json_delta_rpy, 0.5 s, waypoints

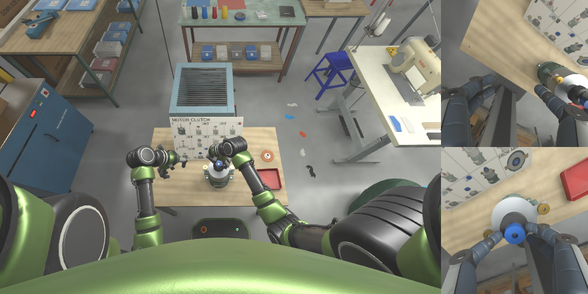R 429 9 991, -1 -1 -100, -35 -93 1, 38, tips 0 -28 145, 12 26 147, -12 27 147. L 376 212 1039, 0 0 -100, 50 -87 0, 66, tips 0 42 145, 12 -41 147, -12 -41 147. Base. Head 0 63. Camera 95 0 1824, 45 0 -89, 0 -100 0

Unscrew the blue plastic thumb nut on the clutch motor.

{"right": {"position": {"x": 1.0, "y": 1.3, "z": -1.6}, "rotation": {"roll": 0.5, "pitch": -0.5, "yaw": -26.3}, "grip": 0.17, "thumb": {"thumb_x": 0.0, "thumb_y": 8.8, "thumb_z": 0.0}, "index": {"index_x": 0.0, "index_y": -8.6, "index_z": 0.0}, "middle": {"middle_x": 0.0, "middle_y": -8.6, "middle_z": 0.0}}, "left": {"position": {"x": 0.3, "y": 0.1, "z": -0.1}, "rotation": {"roll": 0.0, "pitch": -0.1, "yaw": 0.0}, "thumb": {"thumb_x": 0.0, "thumb_y": 0.1, "thumb_z": 0.2}, "index": {"index_x": 0.0, "index_y": -0.4, "index_z": 0.1}, "middle": {"middle_x": 0.0, "middle_y": -0.4, "middle_z": 0.1}}, "base": {"forward": 0.2, "left": -0.1, "turn_left": 0.0}}
